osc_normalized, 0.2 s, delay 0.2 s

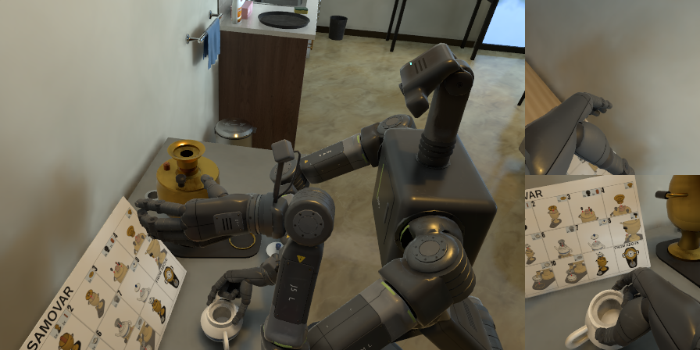R 433 154 79, 34 61 -71, 87 -49 0, 44, tips 15 7 125, 15 88 126, 6 44 68, -10 41 60, -21 40 55. L 491 244 515, 73 -64 -24, -66 -75 -1, 96, tips 15 12 123, 21 -106 124, 4 -106 125, -13 -107 122, -28 -104 102. Base. Camera 317 711 921, 6 -80 -60, -99 -12 6

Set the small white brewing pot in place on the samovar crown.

[0.000, 0.000, 0.160, 0.000, 0.000, 0.000, 0.39, 0.002, -0.004, -0.006, 0.000, 0.000, 0.000, 0.006, 0.000, -0.010, 0.000, 0.007, -0.009, -0.003, 0.010, -0.007, -0.002, 0.000, 0.001, 0.000, 0.000, 0.000, -1.00, 0.000, 0.000, 0.000, 0.000, 0.000, 0.000, 0.000, 0.000, 0.000, 0.000, 0.000, 0.000, 0.000, 0.000, 0.000, 0.000, 0.000, 0.000]
